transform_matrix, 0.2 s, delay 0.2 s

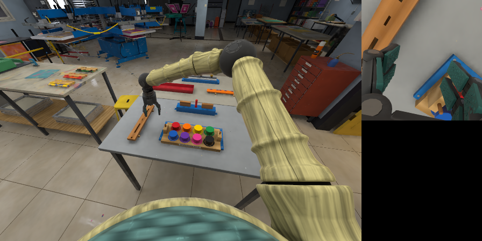R 816 137 123, -1 0 -100, 12 -99 0, 76. Base. Head -4 43. Camera 133 -6 680, 72 -6 -69, -8 -100 0
matrix: 0.993 0.120 -0.005 0.816 0.120 -0.993 0.002 0.137 -0.005 -0.002 -1.000 0.123; gripper: 0.076
base: 0.000 0.000 0.000
head: -0.077 0.758

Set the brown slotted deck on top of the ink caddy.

matrix: 0.986 -0.169 0.007 0.842 -0.169 -0.986 0.005 0.209 0.006 -0.006 -1.000 0.095
head: -0.076 0.758
